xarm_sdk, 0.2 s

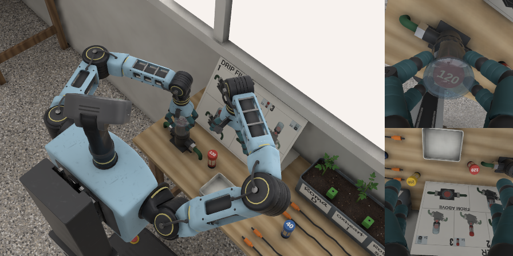R 402 -176 342, 0 0 -100, 0 100 0, 112, tips 19 -66 131, 19 66 131, -19 66 131, -19 -66 131. L 445 79 133, 0 0 -100, 40 -92 0, 37, tips 19 26 130, 19 -27 130, -19 -28 131, -19 27 131. Base. Camera -250 -578 1444, 44 38 -82, 66 -75 0
right.set_servo_cartesian([402.3, -175.5, 341.9, -180.0, -0.2, 180.0])
right.set_gripper_position(850)
right.move_thumb(18.6, -65.9, 131.1)
right.move_index(18.6, 65.7, 131.2)
right.move_middle(-18.6, 65.7, 131.2)
right.move_ring(-18.6, -65.7, 131.2)
left.set_servo_cartesian([444.8, 78.9, 133.2, 179.9, 0.0, 23.3])
left.set_gripper_position(282)
left.move_thumb(19.4, 26.2, 130.1)
left.move_index(18.6, -27.0, 130.5)
left.move_middle(-18.6, -27.8, 130.6)
left.move_ring(-18.6, 27.4, 130.5)
base.move(0.0, 0.0, 0.0)

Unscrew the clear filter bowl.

right.set_servo_cartesian([402.2, -175.8, 342.0, -180.0, -0.1, 180.0])
right.move_thumb(18.6, -65.8, 131.2)
left.set_servo_cartesian([443.8, 78.1, 134.7, 180.0, 0.0, 59.3])
left.set_gripper_position(164)
left.move_thumb(18.5, 9.7, 125.1)
left.move_index(18.6, -1.3, 121.5)
left.move_middle(-18.6, -1.3, 121.6)
left.move_ring(-18.6, 1.9, 121.5)
base.move(0.0, 0.1, 0.0)
